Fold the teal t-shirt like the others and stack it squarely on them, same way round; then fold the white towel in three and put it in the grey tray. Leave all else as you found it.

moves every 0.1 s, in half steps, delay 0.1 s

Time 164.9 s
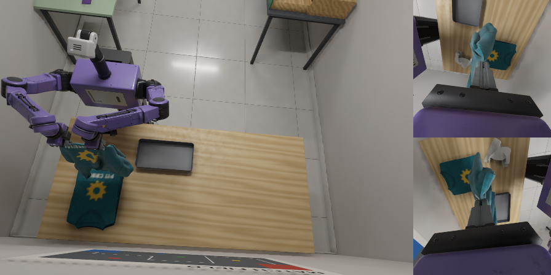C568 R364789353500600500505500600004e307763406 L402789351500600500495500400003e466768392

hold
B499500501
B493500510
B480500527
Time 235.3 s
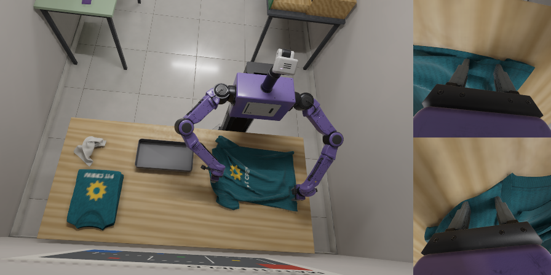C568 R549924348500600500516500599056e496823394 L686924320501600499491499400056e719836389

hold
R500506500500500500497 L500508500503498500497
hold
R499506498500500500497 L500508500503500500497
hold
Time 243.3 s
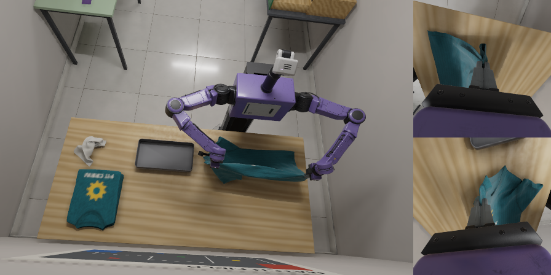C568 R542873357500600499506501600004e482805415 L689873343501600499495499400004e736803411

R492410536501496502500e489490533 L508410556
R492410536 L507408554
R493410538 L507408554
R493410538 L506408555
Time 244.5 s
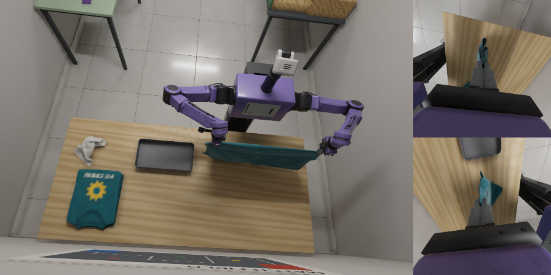C568 R539831375500600499503501600004e478797430 L692831368500600500496500400004e741808428

R498416548 L501430542
R499440536 L500456524
L500480510500498500500
R499486506
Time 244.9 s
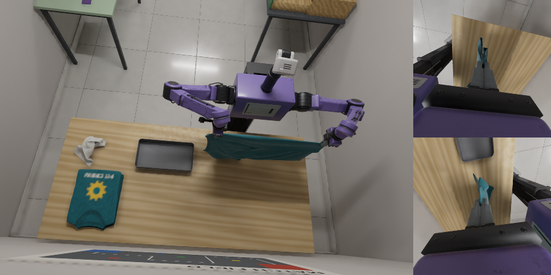C568 R539818383500600499503501600004e478794433 L692819375500600500496500400004e741806429

hold
hold
hold
hold
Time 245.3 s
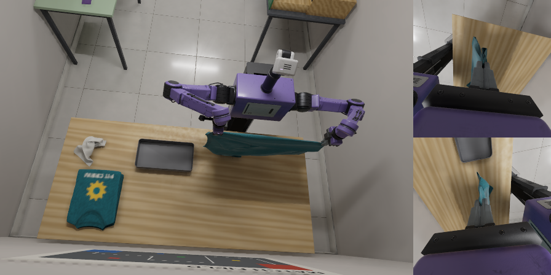C568 R538816383500600499503501600004e479793434 L692819375500600500497500400004e741806429

hold
hold
hold
hold
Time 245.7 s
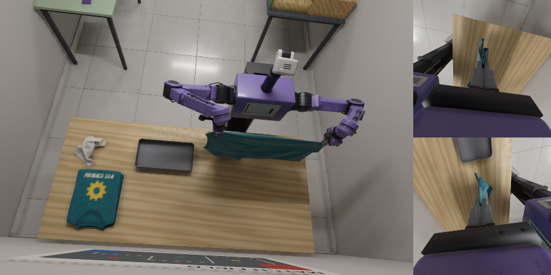C568 R538816384500600499504501600004e479793434 L692818375500600500497500400004e741806429

hold
hold
hold
hold
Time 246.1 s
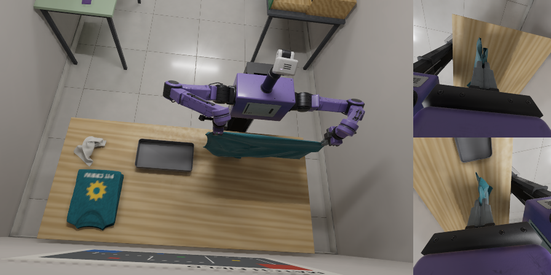C568 R538816384500600499504501600004e479793434 L692818375500600500497500400004e741806429

hold
hold
hold
hold
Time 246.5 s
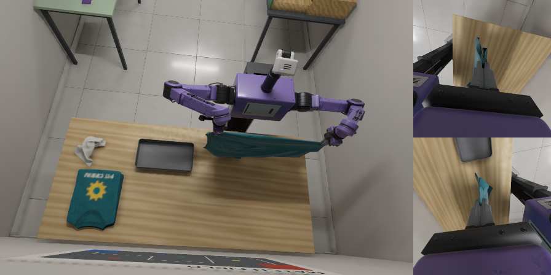C568 R538816384500600499504501600004e479793434 L692818375500600500497500400004e741806429

hold
hold
hold
hold
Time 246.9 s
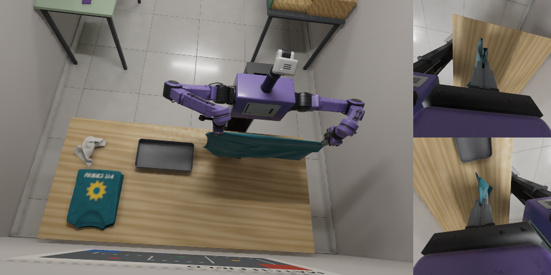C568 R538816384500600499504501600004e479793434 L692818375500600500497500400004e741806429

hold
hold
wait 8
R500508500497500500500 L501506502497500500500
R499516498496500501500 L501514504494502499500
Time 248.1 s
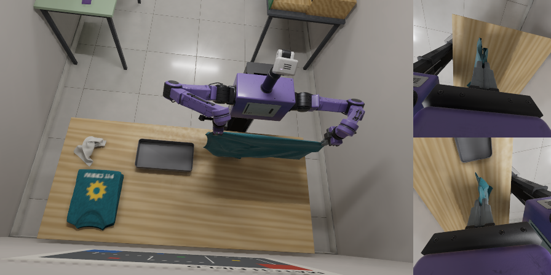C568 R538816384500600499504501600004e479793434 L692818375500600500497500400004e741806429

R499524498493500500500 L501520504493502500500
R497526500493500500500 L504522505492502499500
R499528498492500499500 L505522506493500500500
R499528498490500500500e496518508 L506522505492500499500e503530515
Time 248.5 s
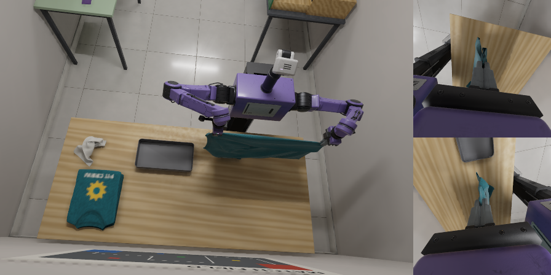C568 R538819383500600497504503600004e478795434 L692821376500600497496497400004e742810429

R499540496488500501500e490534510 L505532504487500499500e503536525
R498554494484500502500 L507546500484500499500e503548535
R499568491 L506558495486500501500e500552534
R498572487 L505564486e499546526
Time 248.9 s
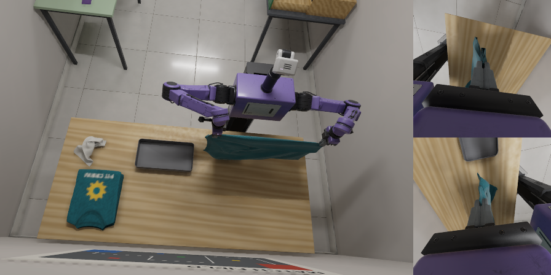C568 R538825383500600491504509600004e476800436 L693826377500600491496491401004e742816433

R498572477497500500500 L501568477497500500500e499530516
R498572467502500499500 L501572467502500499500
R498570460504500499500 L501570460504500499500
R497568458 L498570457504500499500
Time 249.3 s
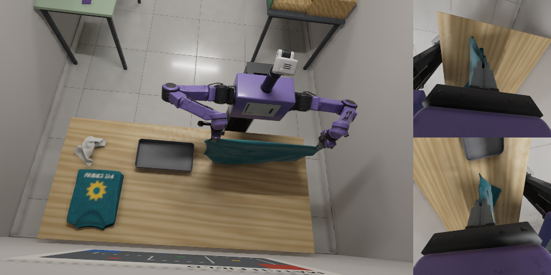C568 R538836380500599488504512599004e475805437 L693836374500599488496488401004e742822436

R498566457503500500500 L500566456504500499500
R497564455503500500500 L499564454
R497562452503500500500 L500562453502500499500
R498560450503500500500 L501562450502500499500
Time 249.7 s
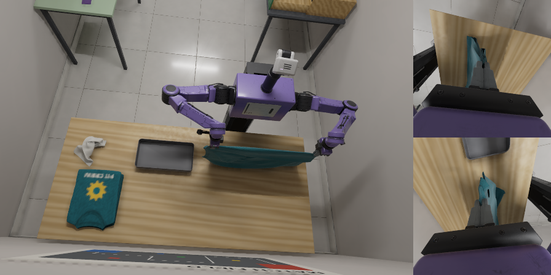C568 R538847373500600491504509599004e476805434 L693847367500600491496491401004e742821434

R497560448503500500500 L499560448503500500500
R497560445 L500560446
R497560445503500500500 L500558446503500500500
R497560445 L500558446
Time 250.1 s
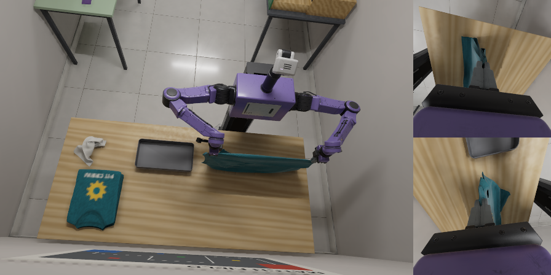C568 R538856366500600493504507600004e477804428 L693856360500600493496493400004e742816430

R497558445503500500500e514502455 L500558446502500499500
R495558446 L500558446502500499500
R497558448 L500558446
R497560448500500500500 L498558447
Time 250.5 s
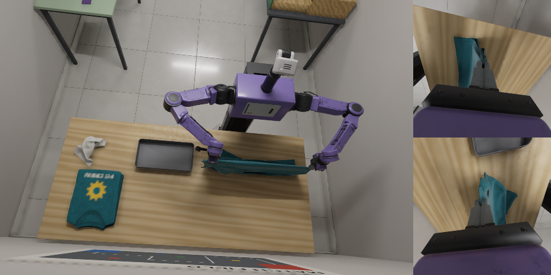C568 R537865357500600495504505600004e479803421 L693865351500600494495494400004e741809423

R498560447500500500500 L499560448500498500500
R498560447 L499560448
R497558445500500500500 L501560447
R497558445 L500558446500500500500
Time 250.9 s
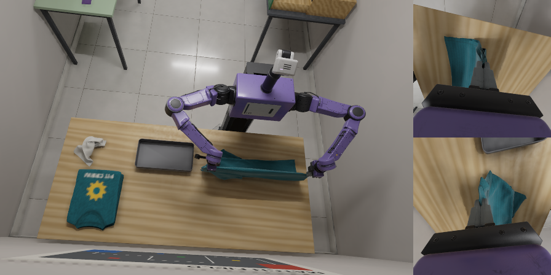C568 R537874349500600496504504600004e482804414 L692874343500600495496495400004e738804415

R495558446500500500500 L500558446
R495560446 L500558446500500500500
R497560445e525520457 L500558446
R497560445e529526454 L500558446500498500500
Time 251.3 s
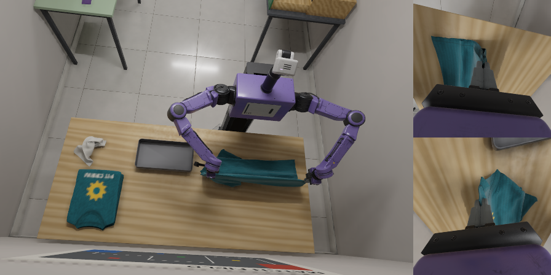C568 R537884341500600496504504600004e486805407 L692884335500600496495496400004e733801405

R497558445500500500500 L500558446
R497558445 L498558447
R497558445 L500556446500500500500
R497558445 L499556444
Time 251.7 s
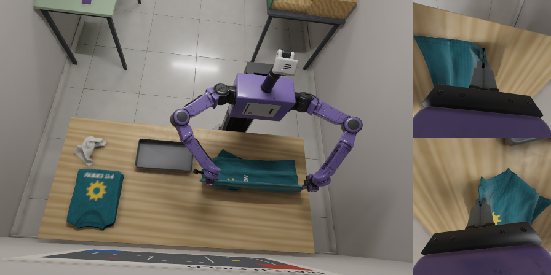C568 R536893333501600497504503600004e491809399 L692893327500600496496496400004e727802396

R497558445 L499556444
R497558445 L499558444
R497558445 L500558446
R499556444e544542463 L500556446
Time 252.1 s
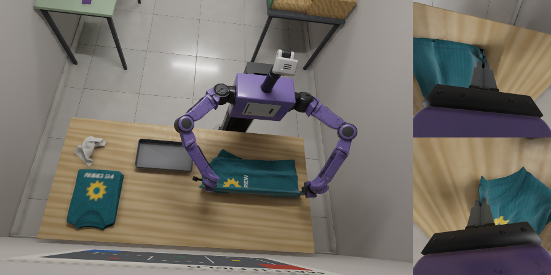C568 R536902325501600497504503600004e497814393 L691902318500600497495497400004e720806387

R498556442 L502556444
R498556442 L500556443
R496554441 L499554441
R498552440 L498552440497498500500
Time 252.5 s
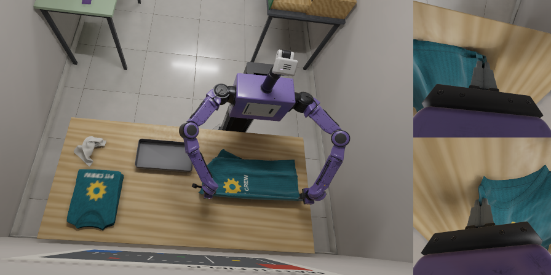C568 R536911316501600497504503600004e504820387 L691911310500600497495497400004e713813380

R498546440496500501500 L498546440494498499500
R499540444494500502500 L499540444
R497532452 L499530451494500499500
R497524462494500502500 L499522461494500499500
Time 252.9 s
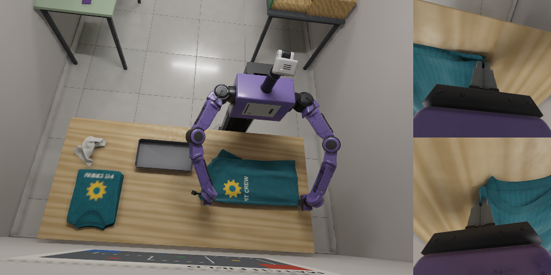C568 R535919307501600496504504600004e513827382 L691919301500600495496495400004e704821375

R498514474 L498512474
L499506486
hold
hold
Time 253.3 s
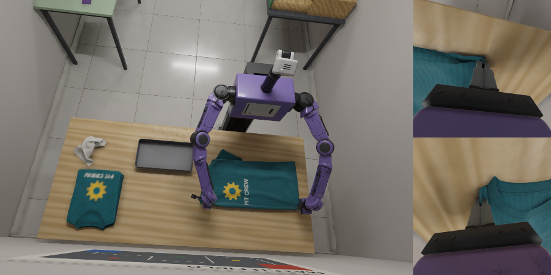C568 R535922302500600494504506600004e519831380 L690921296500600493495493400004e699826373

hold
hold
R500500500500500500540 L500500500500500500540
R500500500500500500540 L500500500500500500540
R500500500500500500540 L500500500500500500540
